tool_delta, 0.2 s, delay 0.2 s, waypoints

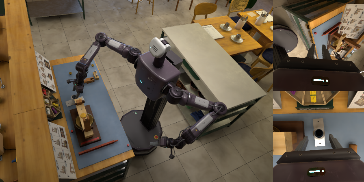R -339 1361 968, -30 94 -16, -47 0 88, 72. L 289 1282 524, -70 69 19, -72 -68 -14, 23. Base. Camera 1490, 11 79 61, 99 -13 0

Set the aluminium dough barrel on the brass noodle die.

R499504501500500500500 L496502500501500501500 B499499500
